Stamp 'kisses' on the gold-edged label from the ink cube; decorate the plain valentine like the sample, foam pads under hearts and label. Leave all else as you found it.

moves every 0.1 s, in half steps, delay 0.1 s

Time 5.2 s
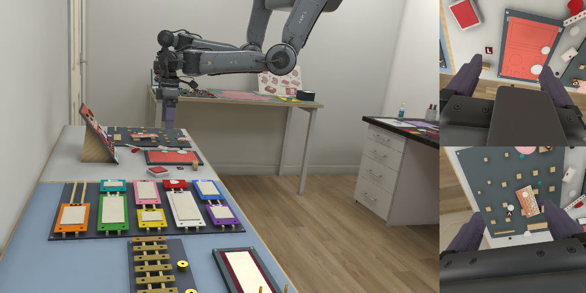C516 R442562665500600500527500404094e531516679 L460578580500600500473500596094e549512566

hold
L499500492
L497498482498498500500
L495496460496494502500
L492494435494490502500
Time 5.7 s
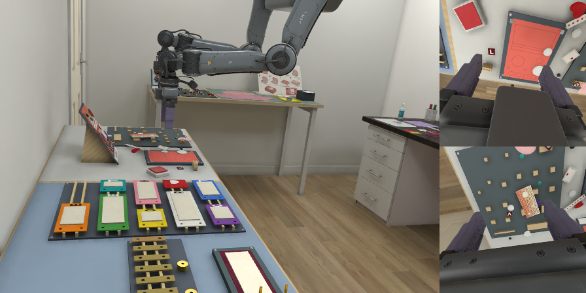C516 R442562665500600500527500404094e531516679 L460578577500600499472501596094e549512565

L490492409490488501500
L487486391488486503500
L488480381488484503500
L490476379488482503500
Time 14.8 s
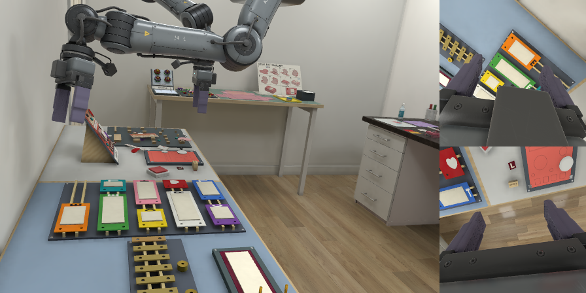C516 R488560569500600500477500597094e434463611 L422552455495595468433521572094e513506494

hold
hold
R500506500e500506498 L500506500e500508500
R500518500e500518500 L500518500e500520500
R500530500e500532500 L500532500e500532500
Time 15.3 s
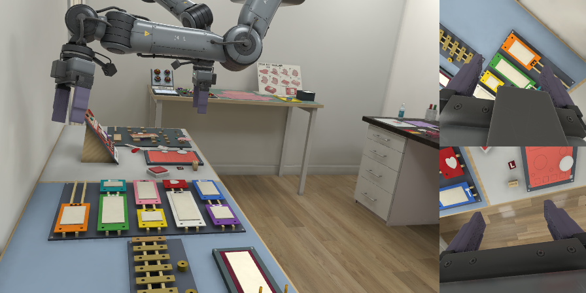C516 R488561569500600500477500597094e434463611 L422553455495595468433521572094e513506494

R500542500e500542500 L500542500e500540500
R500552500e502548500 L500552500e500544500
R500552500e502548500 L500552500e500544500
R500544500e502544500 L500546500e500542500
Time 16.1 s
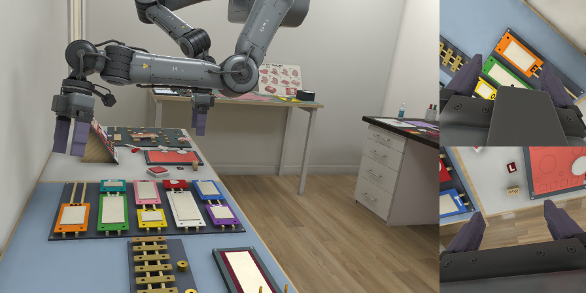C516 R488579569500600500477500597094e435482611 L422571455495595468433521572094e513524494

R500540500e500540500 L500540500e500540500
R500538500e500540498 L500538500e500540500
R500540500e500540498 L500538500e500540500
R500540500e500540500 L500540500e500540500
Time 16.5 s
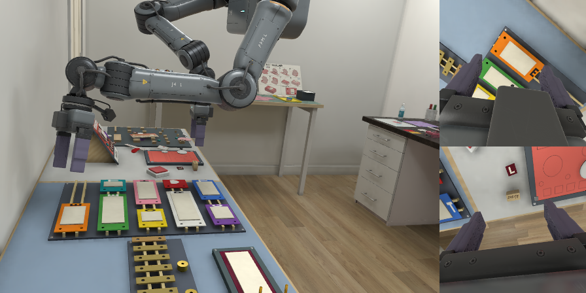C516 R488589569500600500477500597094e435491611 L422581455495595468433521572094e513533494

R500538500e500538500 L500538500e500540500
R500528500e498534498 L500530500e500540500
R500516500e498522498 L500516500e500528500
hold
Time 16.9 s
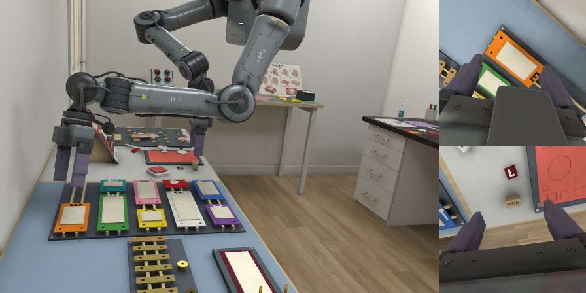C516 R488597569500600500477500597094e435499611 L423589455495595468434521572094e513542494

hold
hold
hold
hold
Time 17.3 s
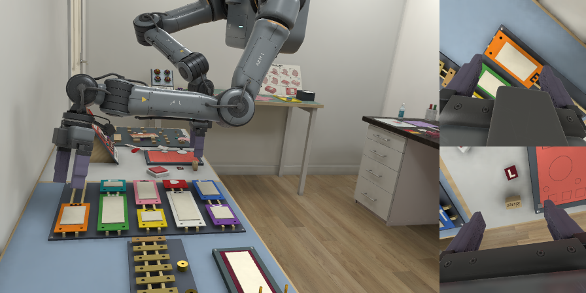C516 R488597569500600500477500597094e434500611 L423589455495595468433521572094e513543494

R493500510500496500460
R485500521500488500460
R471500542500474500460
R458500561500462500500
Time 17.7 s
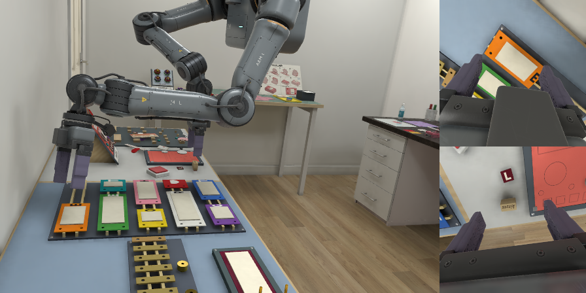C516 R485597572500600500470500595093e433499613 L423589455495595468433521572094e513543494

R447502583500452500464
R438502594500444500500
R435500600500442500500
R436502598500440500500e487484641
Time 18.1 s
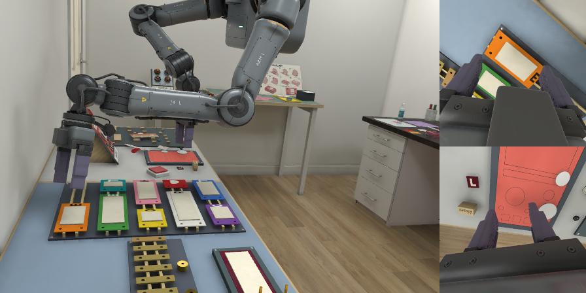C516 R475597588500600500441500581049e426492630 L423589455495595468433521572094e513543494

R435512600504440500500e506508653
R437524602510440501500e521520638
R444528591516446501500e521516586
R453524575522456499500e508504531
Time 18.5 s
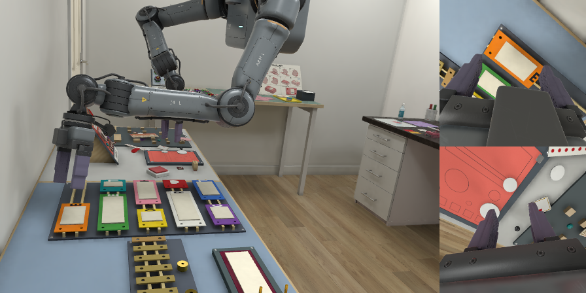C516 R459601613499600505409497542049e426491661 L423590455495595468433521572094e513543495

R467516550520470499500e504508506
R478510531512482501500e507514509
R493506516506492500500e506512506
R498502504e502506500
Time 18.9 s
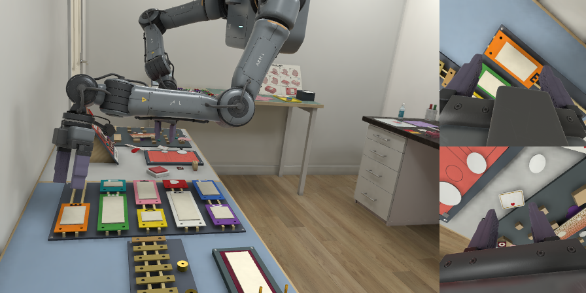C516 R453604623497599516403494522049e428493667 L423589455495595468433521572094e513543494

hold
hold
R498514502
R498526502500500502500
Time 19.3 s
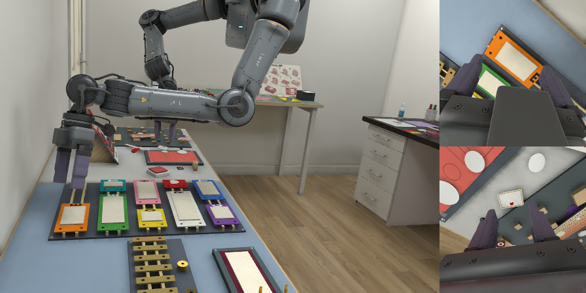C516 R452604623497599517403493522049e428494667 L422589455495595468433521572094e513543494

R500530504 L500500500
R500530504
R498522504
R498514502
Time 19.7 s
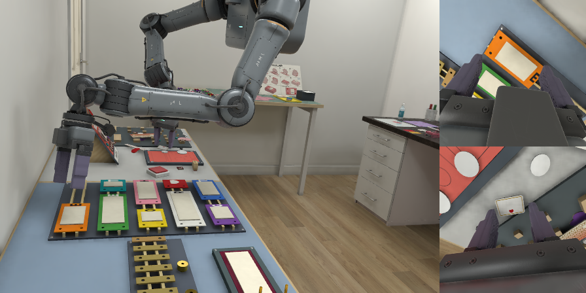C516 R452611624496598517403493522049e429497667 L422589455495595468433521572094e513543494

hold
hold
R500502500
hold
R500502500500500500487
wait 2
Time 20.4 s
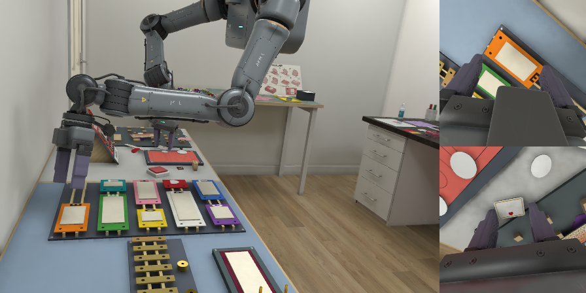C516 R452612624496599517403493522049e430498667 L422589455495595468433521572094e513543494

hold
hold
hold
hold
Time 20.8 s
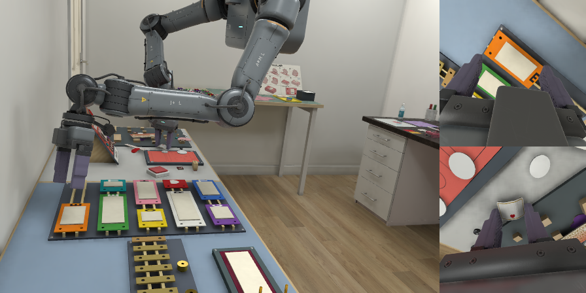C516 R451612624496598517403492522037e430498667 L422589455495595468433521572094e513543494

hold
R504490500
R504478500
R500468500
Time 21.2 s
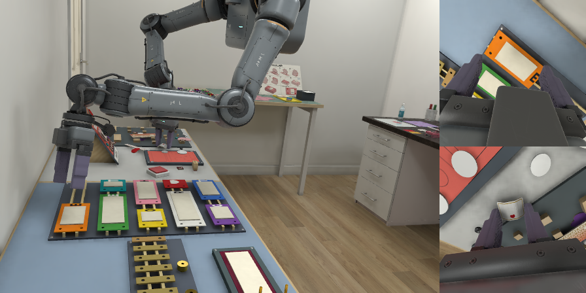C516 R452611624496598517403492522037e429498667 L423589455495595468433521572094e513543494

R498462498
R503460488496494498500
R510466475492484495500
R517480451486470493500
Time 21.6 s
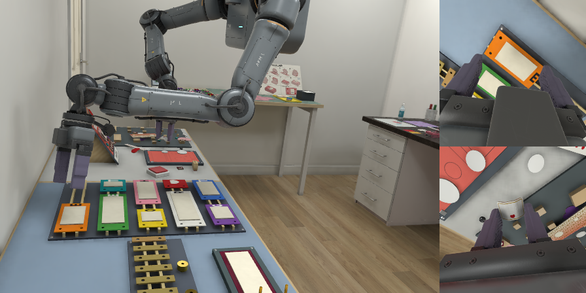C516 R452602623497599515402494519037e428494668 L422589455495595468433521572094e513543494

R527494426481456491500
R534500406482444493500
R537500394488434495500e484510407
R539500388494430498500e488510381
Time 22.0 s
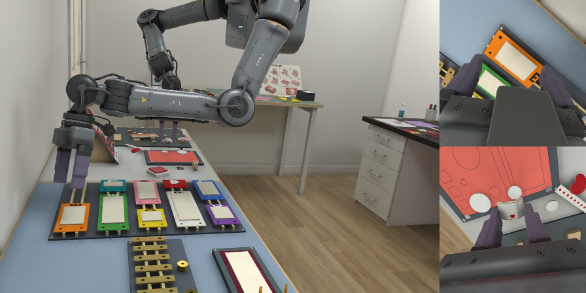C516 R459601605499600502402500482037e427494663 L422589455495595468433521572094e513543494

R539500390498430500500e496508371
R541502392500430500500
R539500392500432500500
R539498392500432500500
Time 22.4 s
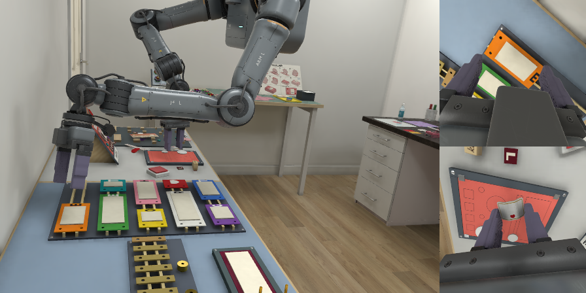C516 R467601581499600500425500434037e426496634 L422589455495595468433521572094e513543494

R537502394500432500500
R534520408500438500500
R529536426500450500500
R519540449500466500500
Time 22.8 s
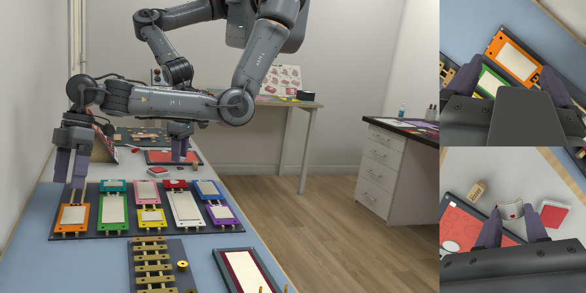C516 R475603561499600500461500408037e434496610 L422589454495595468433521572094e513543494

R510536469500480500500e526526478
R503530486e514532501
R500524498498498500500e507528510
R500516500e503516508
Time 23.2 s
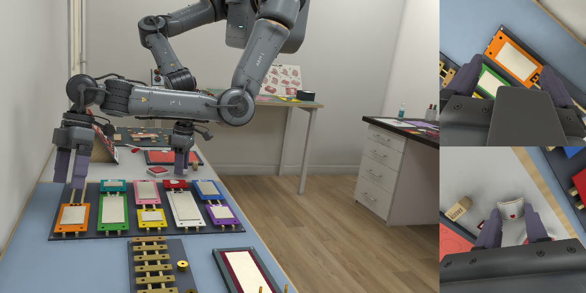C516 R477611553500600500478500402037e440502603 L423589455495595468433521572094e513543494

R500510500
R500506500500500500500
hold
hold
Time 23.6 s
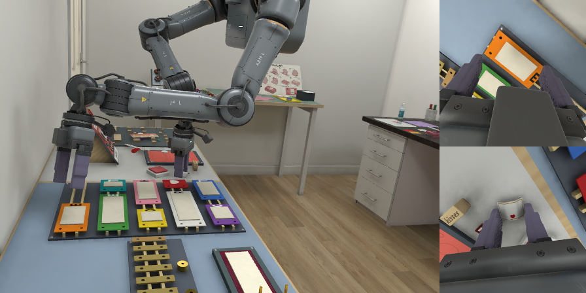C516 R478613553500600500478500402037e441504603 L422589455495595468433521572094e513543494

R500502502500500500509
hold
hold
hold
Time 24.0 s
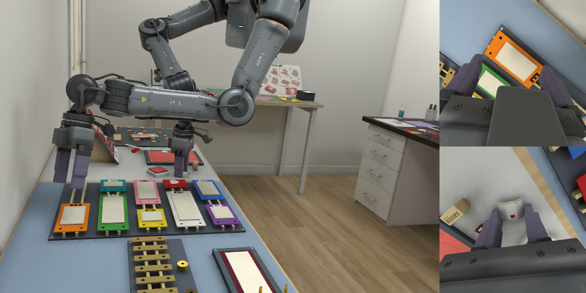C516 R478613553500600500478500402037e441504603 L422589455495595468433521572094e513543494

hold
R500502502
R500496502
R500486502
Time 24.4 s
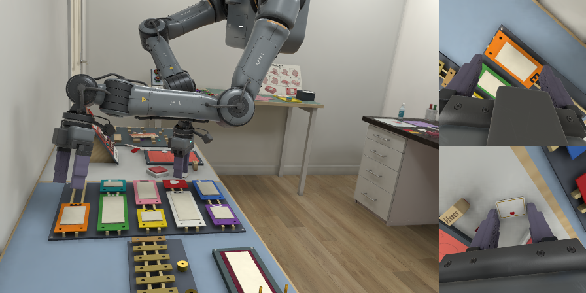C516 R478613553500600500478500402046e441504603 L422589455495595468433521572094e513543494

R500472502500504500500
R502464504500510500500
R505460508500518500500
R511456515500530500500
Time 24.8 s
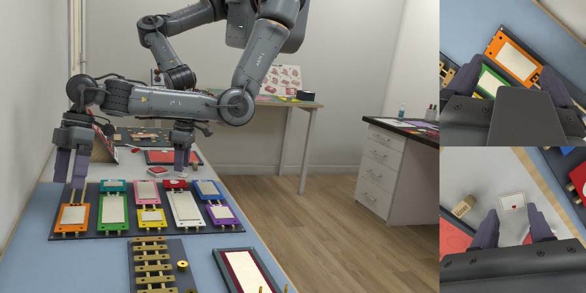C516 R478607554500600500473500404046e439502604 L422589455495595468433521572094e513543494

R515464523500544500500
R516484529500554500500
R520498529500558500500
R520502529500560500500
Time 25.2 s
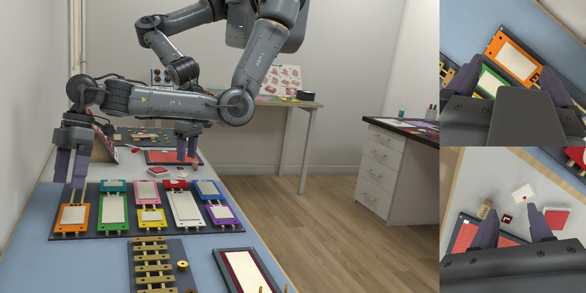C516 R481601558500600500446500416046e436502609 L422589455495595468433521572094e513543494

R520500529500560500500e501514514
R520500529502560500500e498502506
R518502527500556500500e499506508
R516502525500548500500e499510512
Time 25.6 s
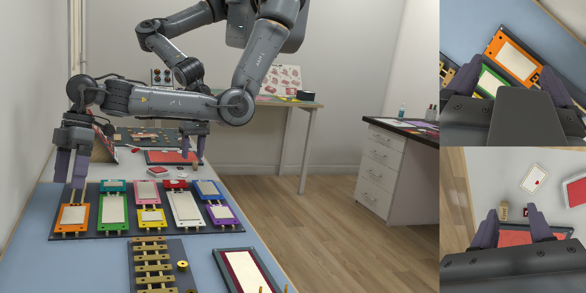C516 R486601565500600500412500453046e436505612 L422589455495595468433521572094e513543494

R513504521500536500500e500502504
R507506510500522500500e498492496
R504506504500512500500e498492494
hold
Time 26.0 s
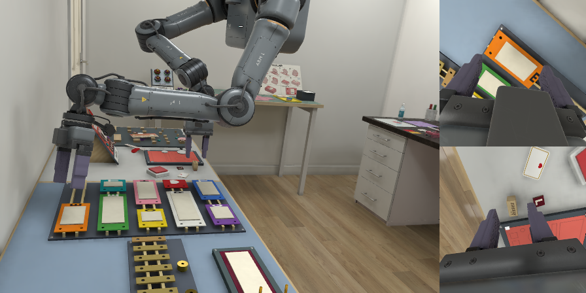C516 R488602569499600500403499476046e436505613 L422589455495595468433521572094e513543494

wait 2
R498500500500500500480
hold
R500500500
hold
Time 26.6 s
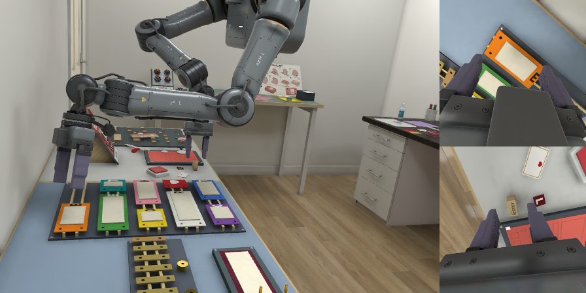C516 R488602569500600500403499477046e436505613 L422589455495595468433521572094e513543494

hold
hold
R500502500
R500514500
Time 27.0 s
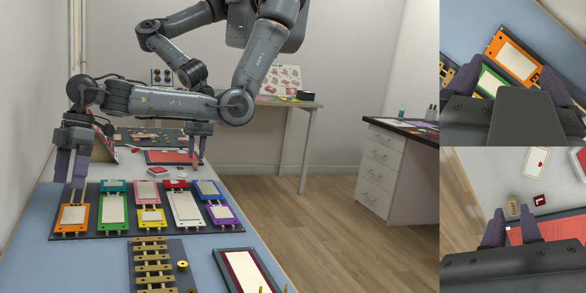C516 R488602569500600500403499477026e436505613 L422589455495595468433521572094e513543494

R500526500
R500530500
R500530500
R500522500
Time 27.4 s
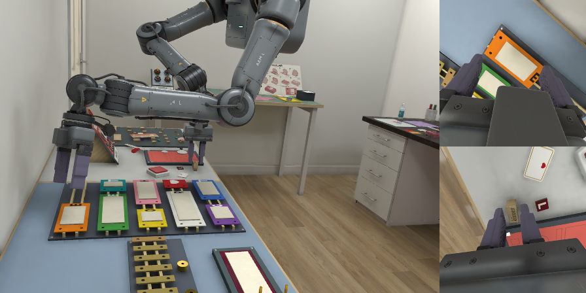C516 R488608569499600500403500477026e437507613 L423589455495595468433521572094e513543494

R500514500
hold
hold
hold
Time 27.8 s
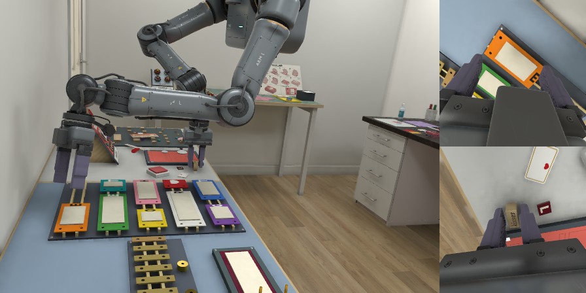C516 R488610569500600500403500477026e438509614 L422589455495595468433521572094e513543494

R500500500500500500484
hold
hold
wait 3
R500494500500500498493
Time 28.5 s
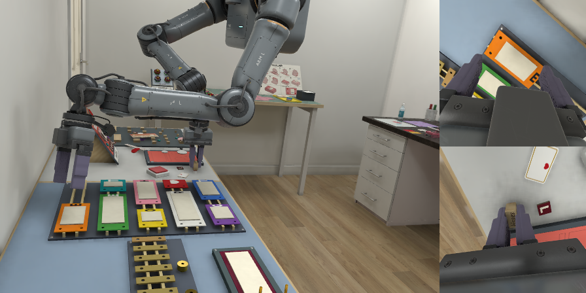C516 R488610569500600500403500477015e438509614 L422589455495595468433521572094e513543494

R500484500
R494474496500502500500
R487464491
R471462480500506500500
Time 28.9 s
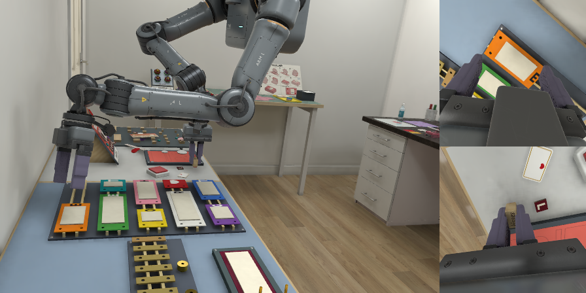C516 R487606569500600500403500478015e437507614 L423589455495595468433521572094e513543494

R452466467502512500500
R433476454502518500500
R420488443500520500500
R418502443498520500500
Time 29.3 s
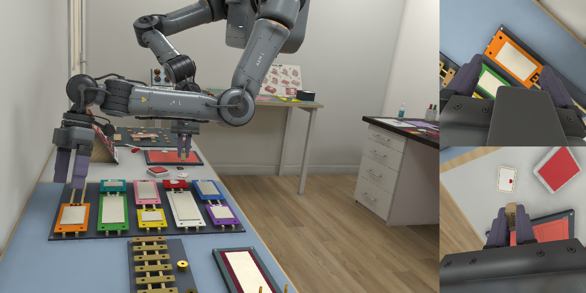C516 R475600560500600501401500488015e434501613 L422589455495595468433521572094e513543494

R427512449498518502500
R446520462500514502500
R465522476500508502500
R483520487500504502500
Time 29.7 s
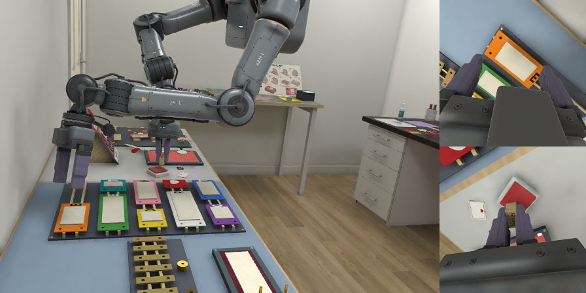C516 R462602551500600500400500499015e435500611 L422589455495595468433521572094e513543494

R492514495
R498510500
R500508500
R502506500
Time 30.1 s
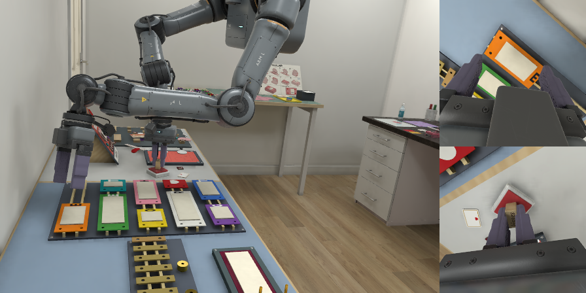C516 R459606549499600500400499501015e436502610 L422589455495595468433521572094e513543494

R502506500
hold
hold
R502494500
R504480500
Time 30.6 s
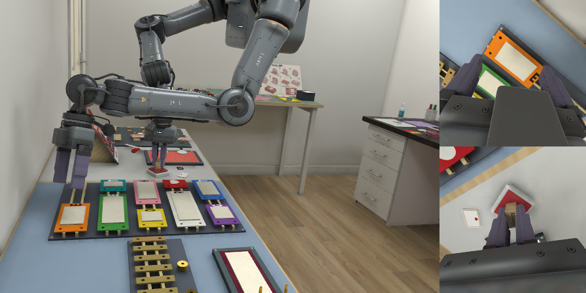C516 R459605549499600500400499501015e436502610 L422589455495595468433521572094e513543494

R510468503500504500500
R520470503500508500500
R544482507500512500500
R564494508500516498500
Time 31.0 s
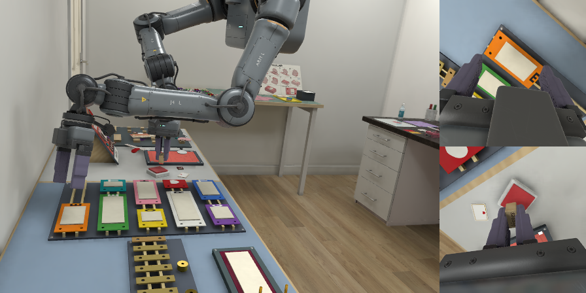C516 R463600550499600500400499505015e435500610 L422589455495595468433521572094e513543494

R572500509500520498500
R568500508500520500500e515510479
R552502507500514500500e512496475
R530502504500508500500e507494482
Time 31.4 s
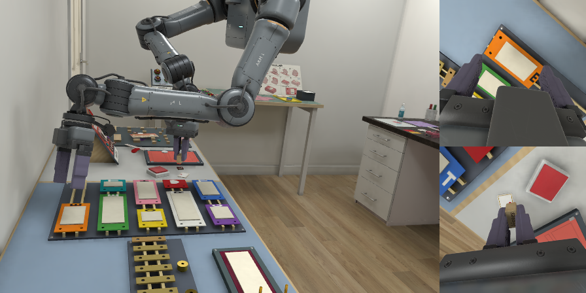C516 R478599552499600500402499519015e438503607 L423589455495595468433521572094e513543494

R512502503500504500500e505498490
hold
R502500500
hold
hold
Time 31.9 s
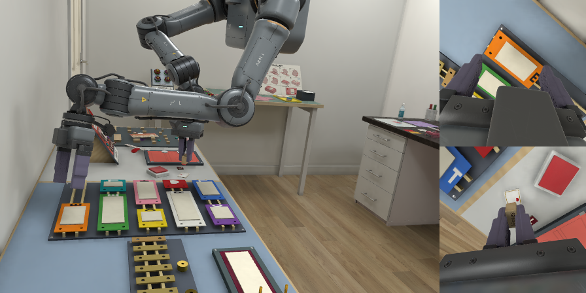C516 R481600552499600500402499522015e439502605 L422589455495595468433521572094e513543494

hold
R500518500
R500538500
R500540500
R500532500
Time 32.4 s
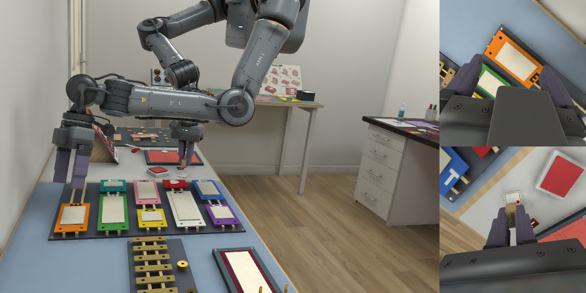C516 R481604552500600500402500522015e440504605 L422589455495595468433521572094e513543494

R498522498
R498514500
R500508500
R500506500
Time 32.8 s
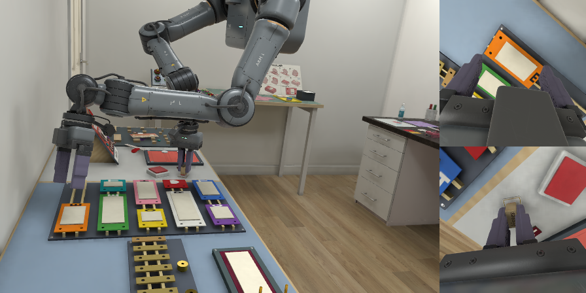C516 R480609552500600500402500522015e441507605 L422589455495595468433521572094e513543494

R500506500
R500506500
hold
hold
R500492500
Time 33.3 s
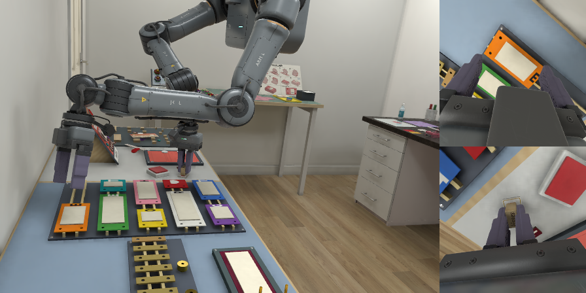C516 R480610552500600500402500522015e441507605 L422589455495595468433521572094e513543494

R502478502500498500500
R503466508500494500500
R507462518500486500500
R514464535502474500500
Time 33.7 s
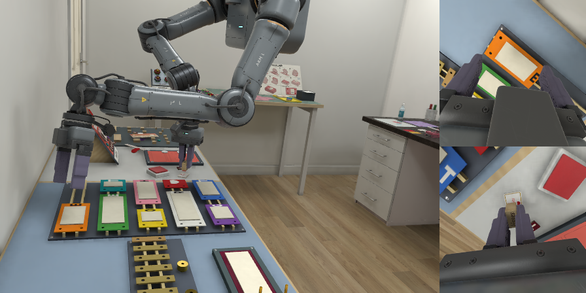C516 R481604553500600500402500518015e440505605 L422589455495595468433521572094e513543494

R523474550502462500500
R526498558500456500500
R524520556500458498500
R517530541500470498500
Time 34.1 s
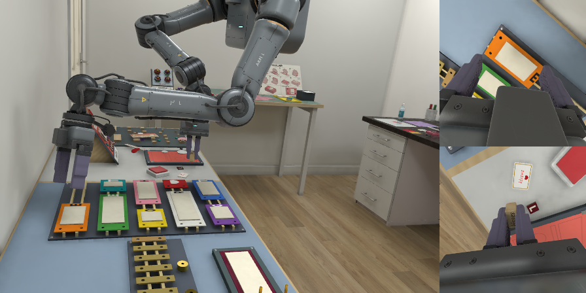C516 R486601565499600500401499489015e436501609 L422589455495595468433521572094e513543494

R512534525500482500500
R505530510500492500500
R502524502
R498516502
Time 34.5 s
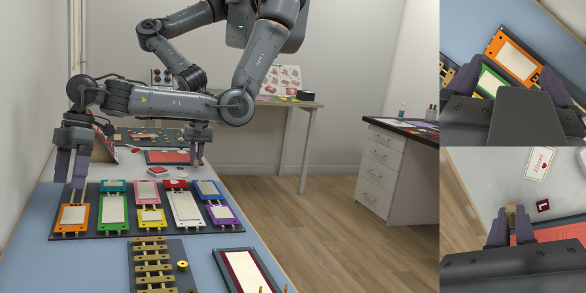C516 R488608569500600500403500477015e437505611 L423589455495595468433521572094e513543494

R500512500500500500500
hold
hold
hold
R500500500500500500534
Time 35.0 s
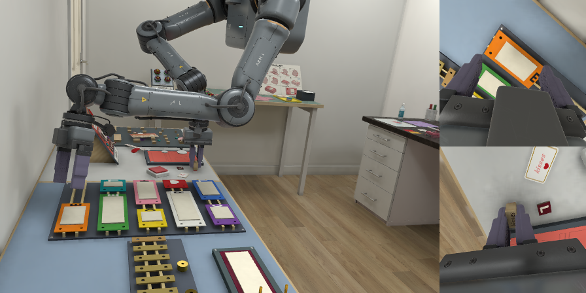C516 R488610569500600500403500477015e437506611 L422589455495595468433521572094e513543494

hold
hold
hold
hold
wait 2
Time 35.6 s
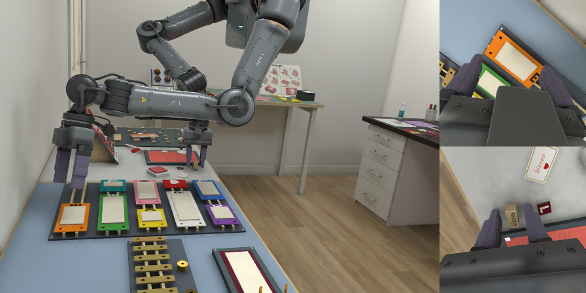C516 R488610569500600500403500477045e437506611 L422589455495595468433521572094e513543494

hold
R500498500
R500490500
R498478502
R495468510
